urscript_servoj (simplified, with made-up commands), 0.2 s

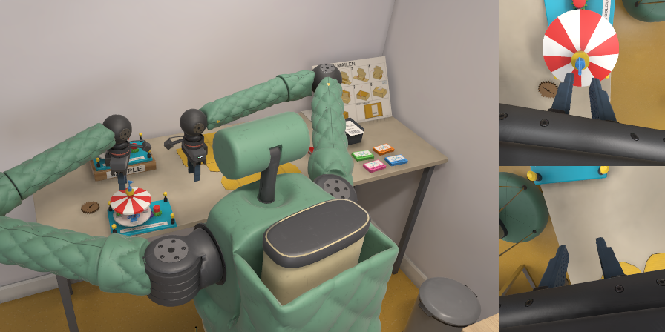R joints 109 41 -104 129 -80 81 2, 568 -82 152, 0 0 -100, 99 -11 0, 40. L joints 90 49 -81 126 95 -98 -43, 612 158 172, 0 0 -100, -87 49 0, 24. Torso joints 537. Camera -625 568 1155, 65 -49 -58, -56 -83 6
right: servoj([1.9060, 0.7167, -1.8066, 2.2519, -1.3922, 1.4075, 0.0302])
right: rq_move(162)
left: servoj([1.5777, 0.8618, -1.4083, 2.1904, 1.6606, -1.7062, -0.7470])
left: rq_move(200)
set_torso([0.537])

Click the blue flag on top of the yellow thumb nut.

right: servoj([1.9050, 0.7165, -1.8074, 2.2519, -1.3937, 1.4068, 0.0304])
left: servoj([1.5691, 0.9411, -1.4007, 2.1843, 1.6575, -1.7106, -0.7934])
left: rq_move(191)
set_torso([0.538])
